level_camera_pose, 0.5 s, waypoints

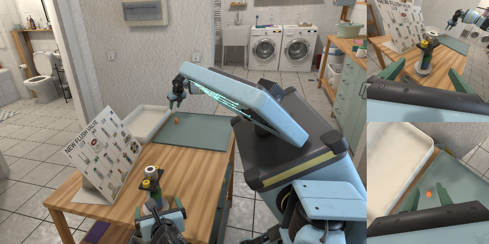R -92 636 1425, -22 92 33, 85 2 53, 43. L -109 568 534, -24 30 92, 97 -2 25, 110. Base. Camera 1553, -3 47 88, 100 6 0
R477659606478592533585502553043 L473642383476530592597498525110 B500500500

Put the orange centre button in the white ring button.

R477665603482594529587501550043
